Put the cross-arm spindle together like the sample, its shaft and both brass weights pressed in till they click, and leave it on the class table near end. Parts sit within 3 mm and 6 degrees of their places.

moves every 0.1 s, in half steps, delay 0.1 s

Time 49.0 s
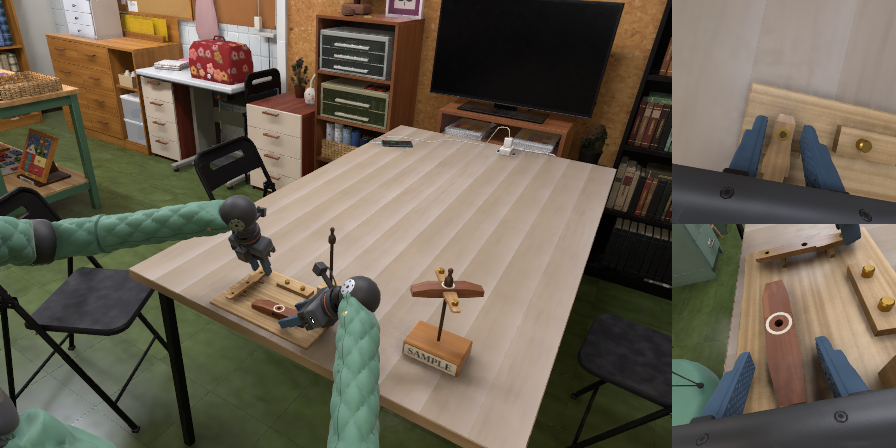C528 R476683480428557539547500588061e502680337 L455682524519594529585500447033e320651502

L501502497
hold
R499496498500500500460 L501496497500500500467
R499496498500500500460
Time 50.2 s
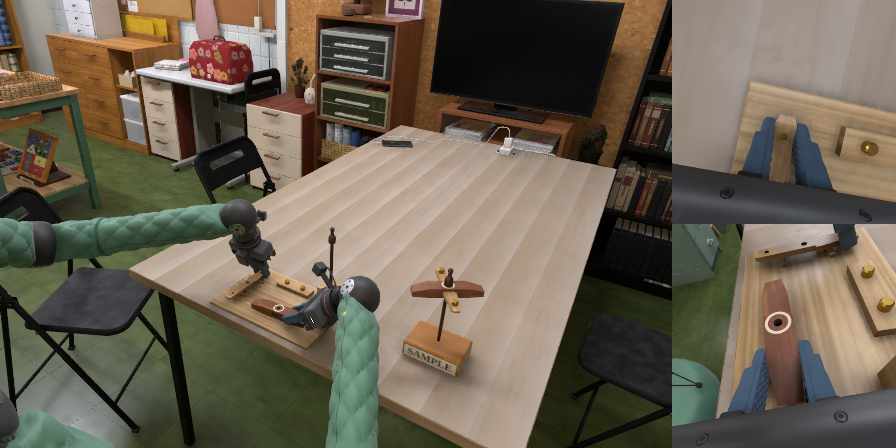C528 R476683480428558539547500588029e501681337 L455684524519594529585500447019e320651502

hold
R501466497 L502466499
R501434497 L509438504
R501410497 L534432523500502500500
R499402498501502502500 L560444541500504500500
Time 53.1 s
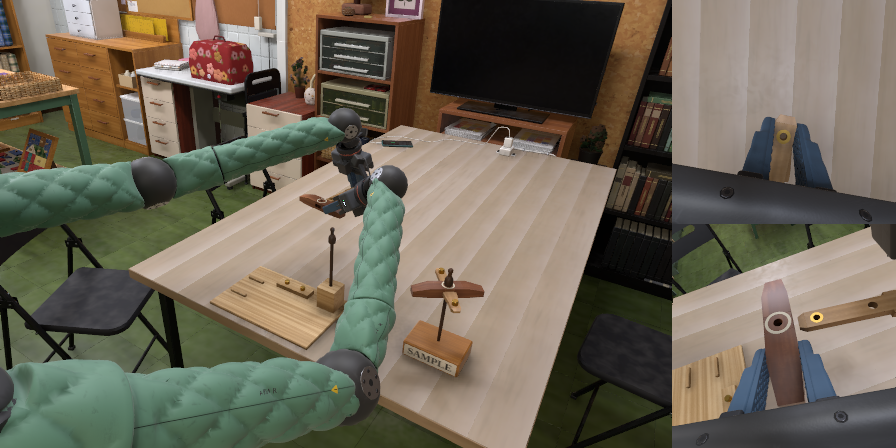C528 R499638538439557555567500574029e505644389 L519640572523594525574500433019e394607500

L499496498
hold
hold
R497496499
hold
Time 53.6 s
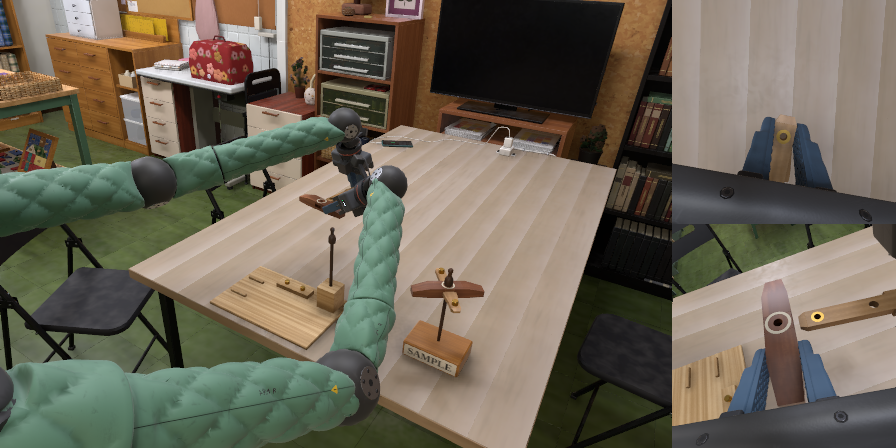C528 R499639538439557555567500574029e505644389 L519640572523594525574500433019e394607500

hold
hold
L494496492
L489496488
L486496485
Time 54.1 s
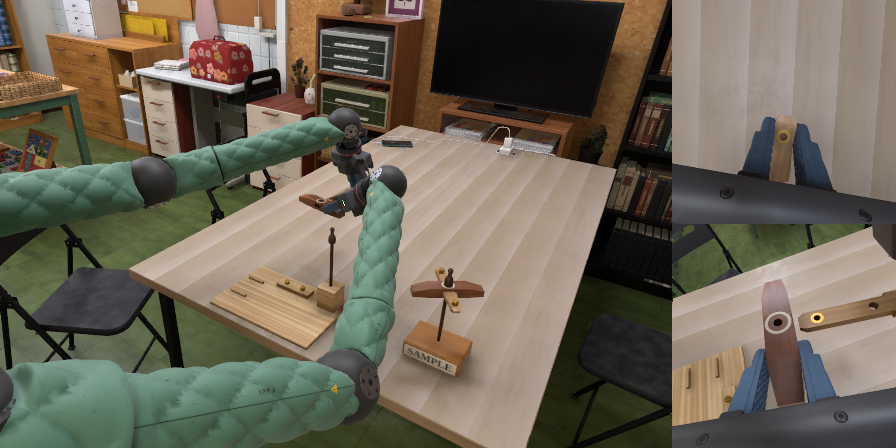C528 R499639538439557555567500574029e505644389 L519640572523594525574500433019e394607500

L484494481
L478496471
L469496462
L462498457
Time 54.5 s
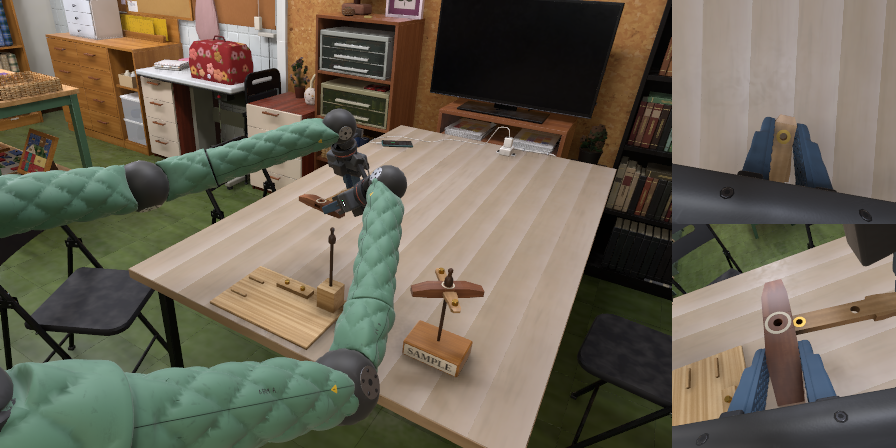C528 R499639538439557555567500574029e505644389 L514640567523594526574500433019e385613504

R499496498 L460496458
L462498457
L466496459
L475498468
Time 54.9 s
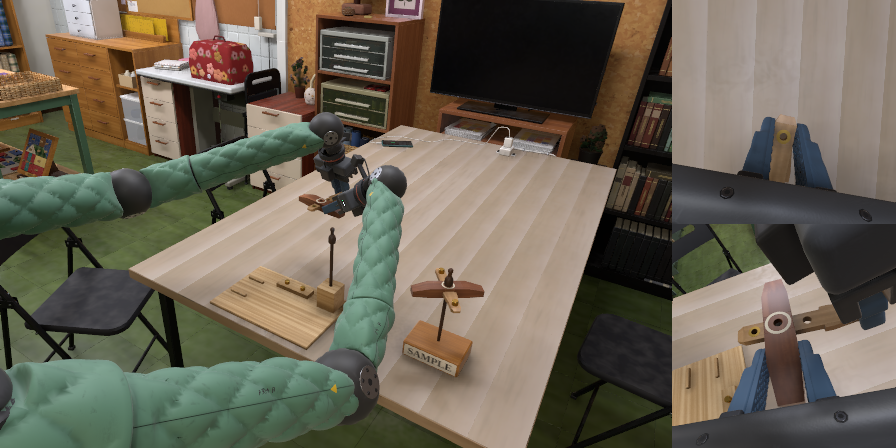C528 R498639538439557555567500574029e505643389 L506640558524594526574500433019e374619507

L485496479
L492496488
hold
hold
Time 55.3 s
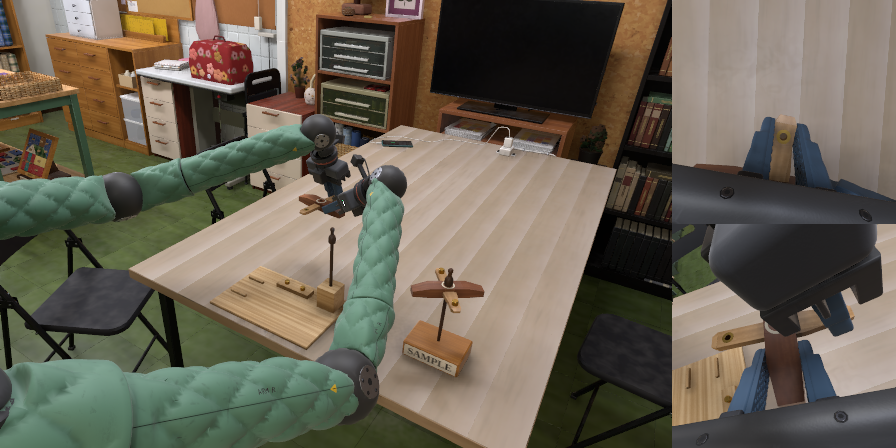C528 R498639538439557555567500575029e505643389 L503640554523594526574500433019e372620507

R501496497500500500513
hold
hold
hold
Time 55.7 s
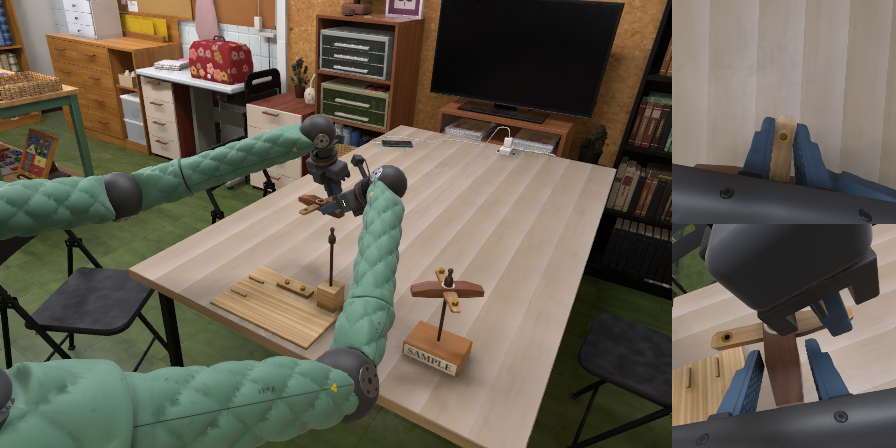C528 R498639538439557555567500575042e505643390 L503640554523594525574500433019e372620507

hold
R497502499505500506500
R496508500514500513500
R496514500517502520500 L500496496
R496514502521500523500
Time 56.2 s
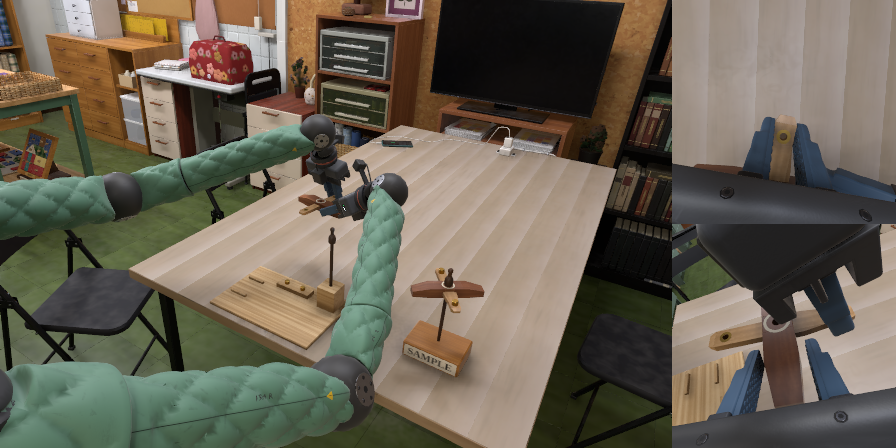C528 R498640539436550558567500575042e503646389 L503640554523594525574500433019e372620507

R491514505522500525500
R488508506522500525500e450534517
R486504507523500527500
R485500510522500525500
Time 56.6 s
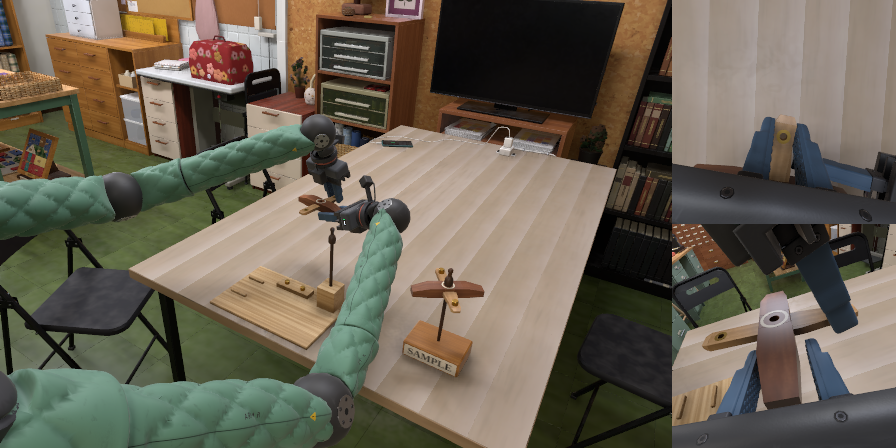C528 R496644540427524565566500575042e493658388 L503640554523594525574500433019e372620507

R485496510521500523500
R487498509520500521500
R487494509514502515500
R487492509507502510500
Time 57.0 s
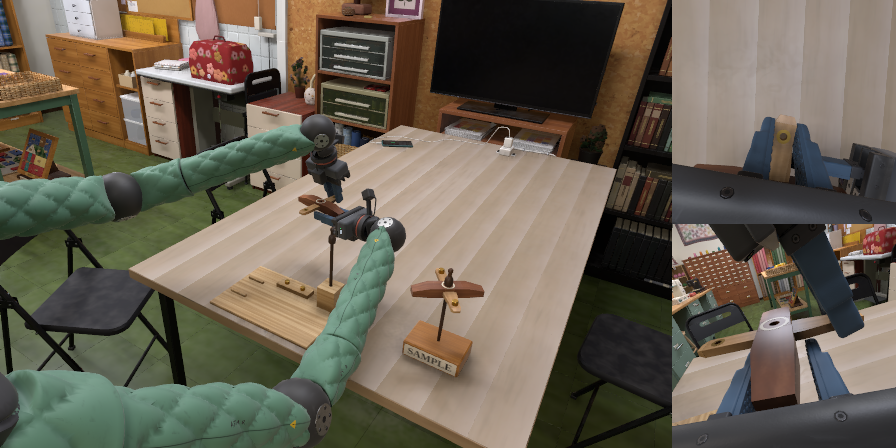C528 R493644543425505566567500575042e486662391 L503640554523594525574500433019e372620507

R491490505
R497494499
hold
hold
hold
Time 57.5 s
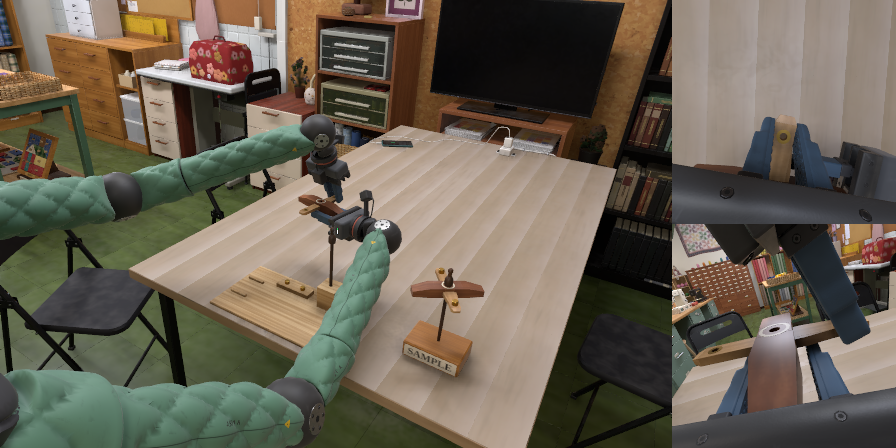C528 R492643544426501567567501574042e483663392 L503640554523594525574500433019e372620507

hold
hold
R500494496
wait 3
R500496496
R500494496502500499460
R500494496502500499460
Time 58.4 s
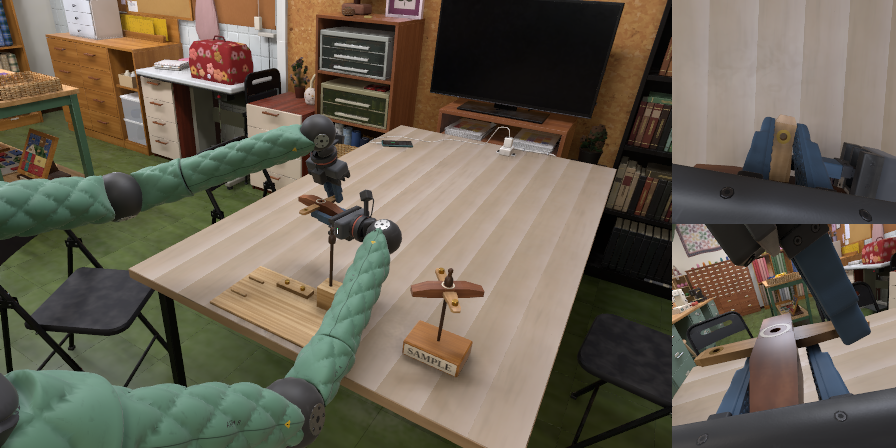C528 R491643544426502567567501574042e483663392 L503640554523594525574500433019e372620507

R500494496500500500460
R500496496500500500470
L501496497500500500519
hold
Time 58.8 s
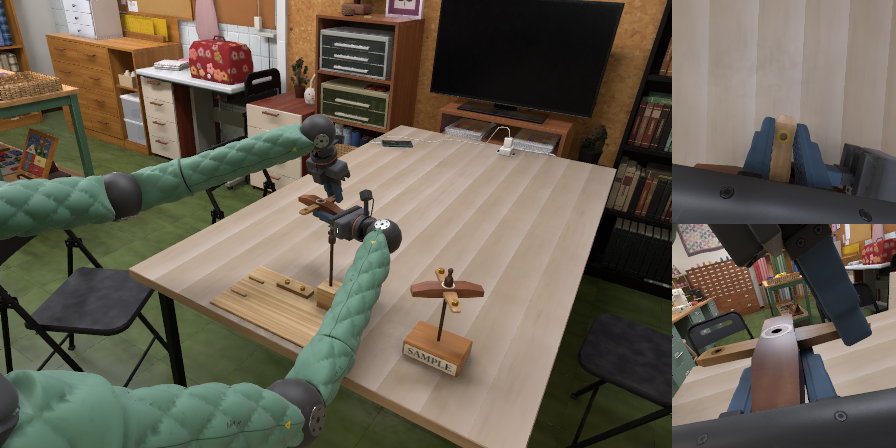C528 R491642544426502567567500574030e484663391 L503640554523594525574500433019e372620507

hold
hold
L498492496
L501470497501504497500e517498494
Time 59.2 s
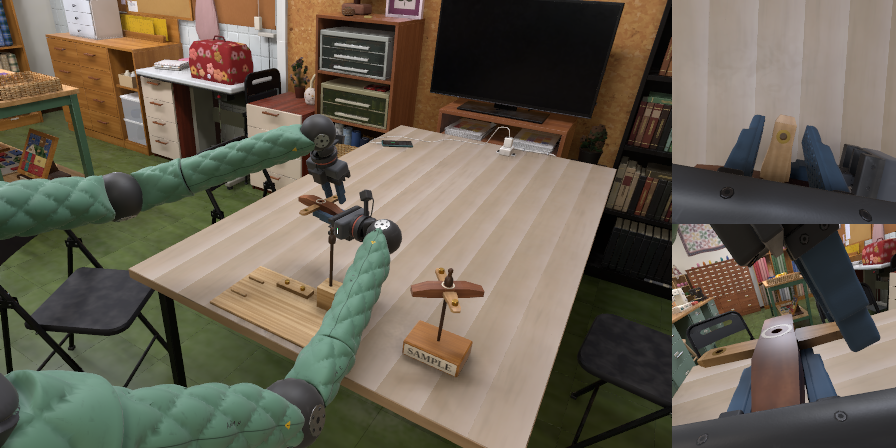C528 R491643544426502567567500574030e484663391 L503640554523594525574499433038e372620507

L503448492504510494500
L497448459506518490500
L488458425508524485500
L483462410507530483500
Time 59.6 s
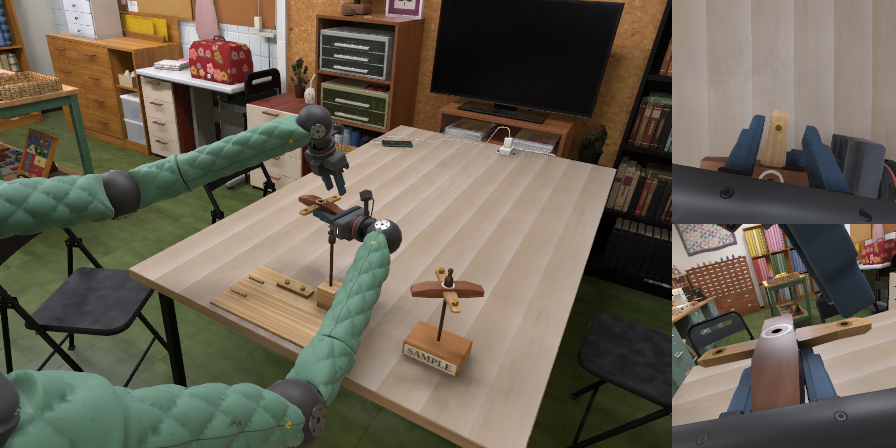C528 R491642544426501567567500574030e484663391 L502631549531592525567498426038e366621509

L481460411507530483500
L482466413508530485500
L481474411510530484500
L479482412509530482500
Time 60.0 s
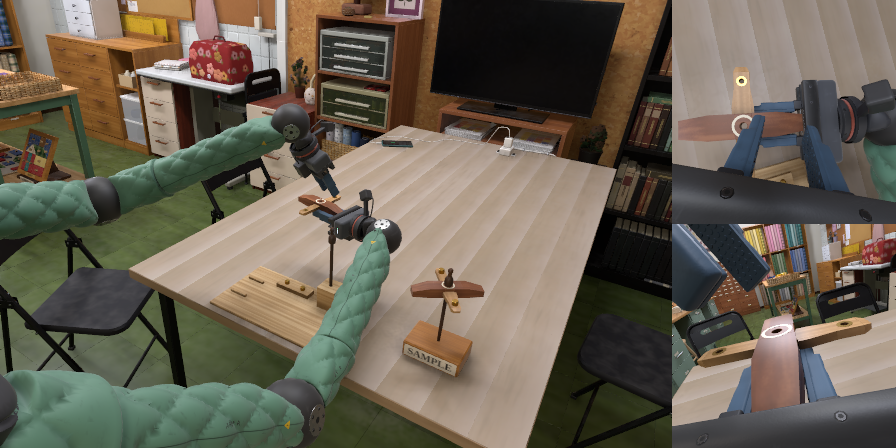C528 R491642544426502567567500574030e484663391 L499624532546586523551495414038e358625510

L478492410507532483500e461544491
L478500410507532483500
L478504410507530483500
L479508412508530485500
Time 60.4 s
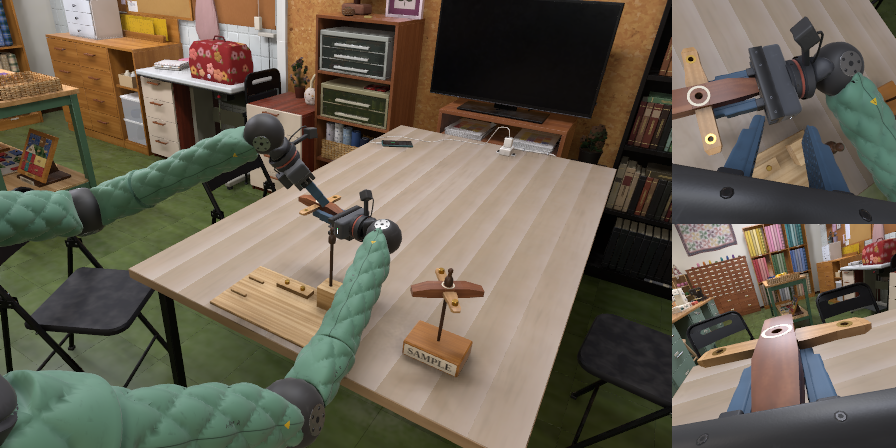C528 R491642544426502567567500574030e484663391 L493623511563576515527497404038e344635509

L483512414508530485500
L499522437505522488500
L515526463501512493500
L515518481501506497500
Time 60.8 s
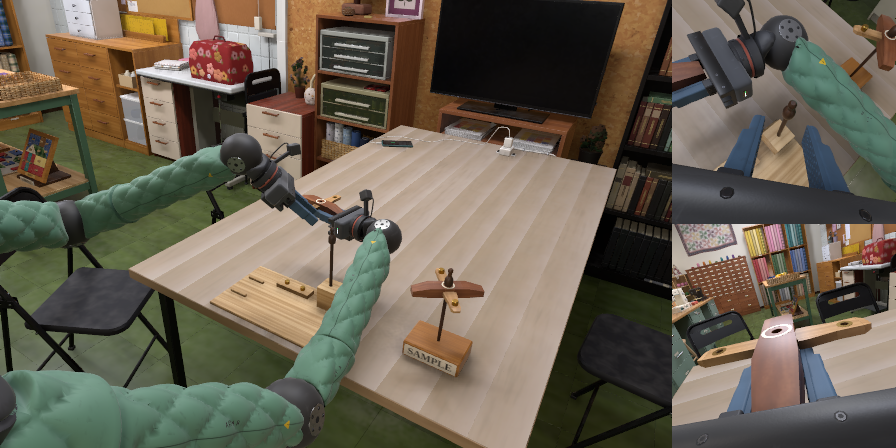C528 R491642544426502567567500574030e484663391 L491627496572569506509500400038e339642507

hold
hold
L499496498
L504500498
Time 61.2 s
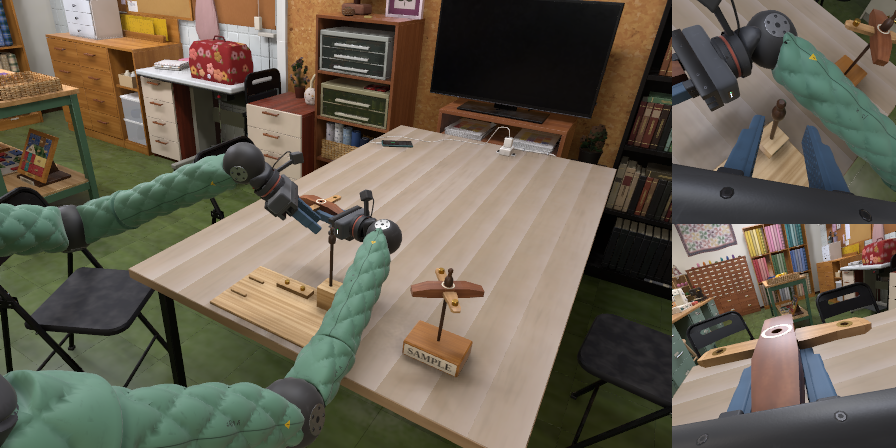C528 R491642544426502567567500574030e484663392 L492628494573569505507500400038e339642506

L517512502498500501500
L530526507496500500500
L534530505496500500500
L530526502
